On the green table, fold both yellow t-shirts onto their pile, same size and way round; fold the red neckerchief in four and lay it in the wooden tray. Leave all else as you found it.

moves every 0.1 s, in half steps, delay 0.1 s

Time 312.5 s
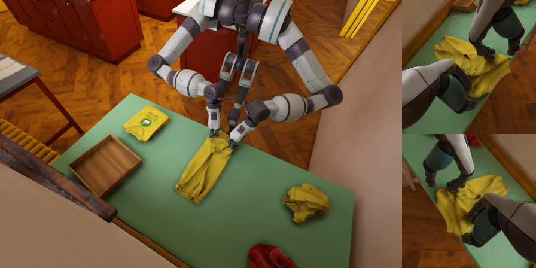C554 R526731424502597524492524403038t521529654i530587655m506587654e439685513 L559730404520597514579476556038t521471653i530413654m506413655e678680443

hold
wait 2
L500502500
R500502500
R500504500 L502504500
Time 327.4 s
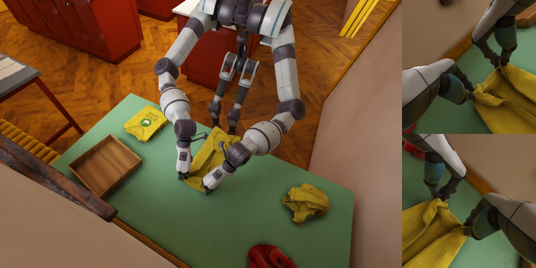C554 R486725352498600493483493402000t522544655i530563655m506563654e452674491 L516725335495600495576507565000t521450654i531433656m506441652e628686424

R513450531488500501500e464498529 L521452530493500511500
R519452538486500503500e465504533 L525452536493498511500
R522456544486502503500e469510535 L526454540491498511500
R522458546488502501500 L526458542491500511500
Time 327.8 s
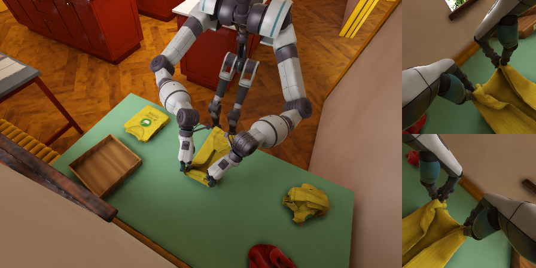C554 R489715358497599484483483403000t522544655i530563655m506563654e445675498 L520715341488599490575516565000t521450654i531433656m506441652e640687428

R524462546488502501500 L528462542491500511500
R524470548488502503500 L528470544493500511500
R526476550488500503500 L528474546493498511500
R526476550486500503500 L530476550493498511500
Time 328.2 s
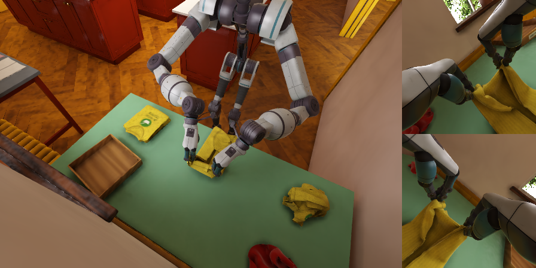C554 R494707367495597475482474405000t522544655i530563655m506563654e441678505 L525707350481597483573526564000t521450654i531433656m506441652e652689433

R529476552486500501500e483516534 L533478551491500511500
R531482556488502501500e485516531 L533480553491500511500
R529482556488502503500 L535482553491500509500
R531490556488502503500 L533488555491500509500e564498539
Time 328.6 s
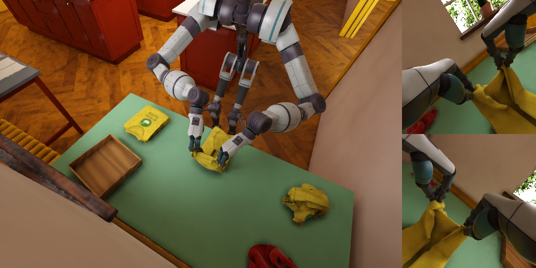C554 R499702378494594465482465408000t522544655i530563655m506563654e438682512 L531702360474593476570536562000t521450654i531433656m506441652e664690441

R531492556486500503500 L533492553491500511500
R533496555486500503500 L533496553493498511500
R531502556488502503500e497528532 L531502556493498509500
R531508556488502503500e499528530 L531506556493500509500
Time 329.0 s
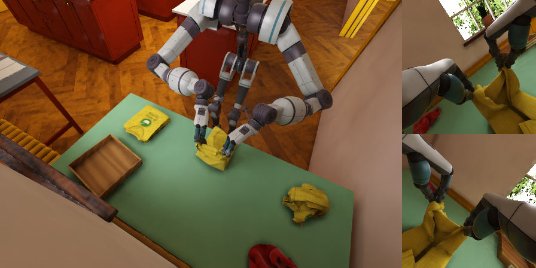C554 R505700388491590456482456412000t522544655i530563655m506563654e437688519 L538700370467590470566544561000t521450654i531433656m506441652e676690450

R531510556488502503500e501528532 L531512556493500509500
R531518556490502503500 L533516555493500509500
R531516556490502503500 L531516556491498509500
R531520556490500503500 L531520556493498509500
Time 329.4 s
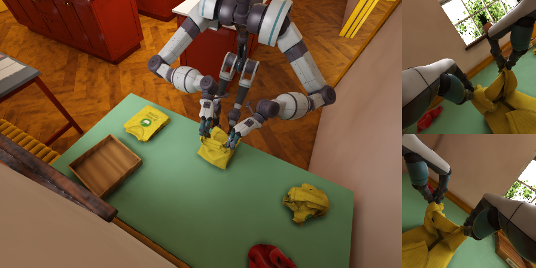C554 R511702399489586450482448416000t521544655i530563655m506563654e438694526 L544702381462586465563552558000t521450654i531433656m506441652e686693462

R531522554488500503500e509534535 L529522554493500509500
R528524550488502503500e509532533 L529522552493500509500
R528526550488502503500e513532535 L526526550493498507500
R528530548490502503500e515534537 L526530548493498507500
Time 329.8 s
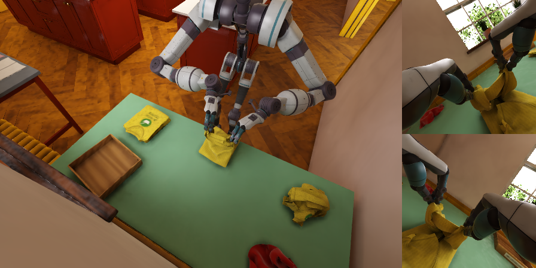C554 R517706410487581443482441421000t521544655i530563655m506563654e439701533 L550706392457581460559558556000t521450654i531433656m506441652e692697477

R526534546490502503500e515534537 L524534546493498507500
R524542544492502503500e517534539 L526542544493498507500
R524542542492502503500e517532539 L524544542493498507500
R521536534492502503500e515526533 L519538534495498507500
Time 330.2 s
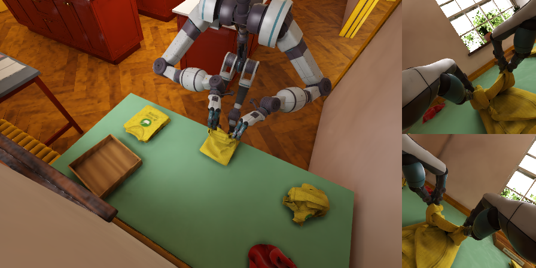C554 R522712419485577438483436425000t521544655i530563655m506563654e442708541 L555712400454577455555564553000t520450653i531433656m506440652e695703494

R516530525494502501500 L514530525496500504500
R507516511496500500500 L507516511498500502500
hold
hold
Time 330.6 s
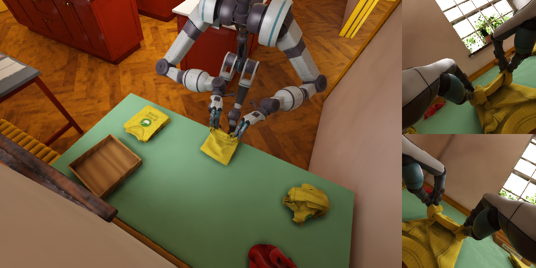C554 R525717423484574435483433428000t521544655i530563655m506563654e444710545 L557717405452574453553567552000t520450653i531433656m506440652e695706502

hold
hold
hold
R502506504 L503504506
R505512510 L505508510
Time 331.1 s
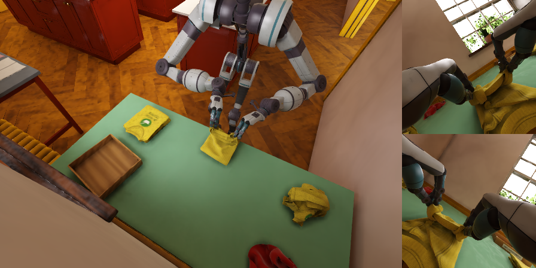C554 R525717423484574435483433428000t521544655i530563655m506563654e444710545 L557717405452575453553567552000t520450653i531433656m506440652e695706502

R510518517498500500500 L510516517498500502500
R512520519496500500500 L514518521496500502500
R512524521496502500500 L514522525496500502500
R512526521496502502500e508512517 L514522525496500502500
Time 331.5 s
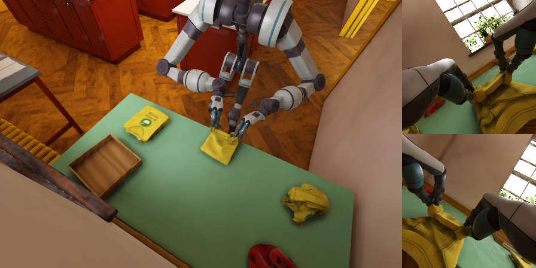C554 R527720426484573434483432429000t521544655i530563655m506563654e446713549 L560720408452573452553568551000t520450653i531433656m506440652e696707510

R512526521496500502500e505510516 L514524525498500504500
R512524521e504510518 L516522523
R512526523498500500500e508512519 L514522523498500502500
R510524521 L514520525
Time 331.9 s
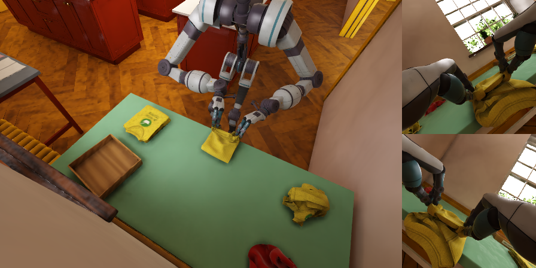C554 R529725430484572432483430430000t521544655i530563655m506563654e447715552 L562724413450572451551570550000t520450653i531433656m506440652e696708519

R508520517498500500500 L512518521
R505514512 L509514513
R503508506 L505508506
hold
